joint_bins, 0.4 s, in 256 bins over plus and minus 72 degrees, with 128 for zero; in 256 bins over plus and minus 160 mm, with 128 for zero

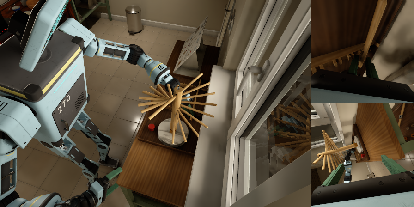R joints 4 41 5 115 -83 60 31, 404 -249 958, 42 83 -37, -17 -33 -93, 110. L joints 65 39 -69 70 65 -27 108, 659 251 858, 67 -36 -65, 69 -2 72, 21. Torso joints 495. Base. Camera 642 -460 1815, -17 60 -78, 96 27 -1

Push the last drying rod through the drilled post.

128 128 128 128 128 128 128 255 128 126 128 124 130 129 125 50 128 128 128 128
